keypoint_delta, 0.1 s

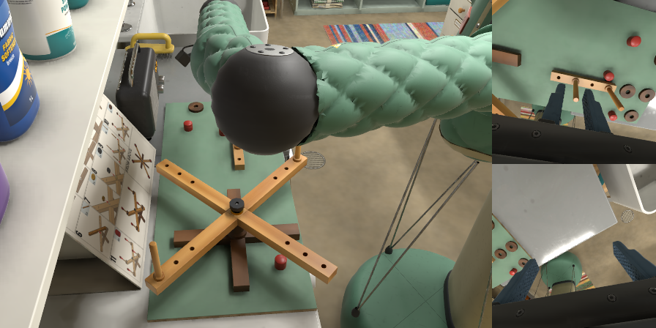R -5 500 1391, 0 100 0, 24 0 97, 110. L -49 605 902, 0 100 -1, -8 1 100, 27. Camera 769, 0 66 75, 100 -1 0

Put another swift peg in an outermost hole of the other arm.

R500500500500500500500500500 L513510551499500502499501502
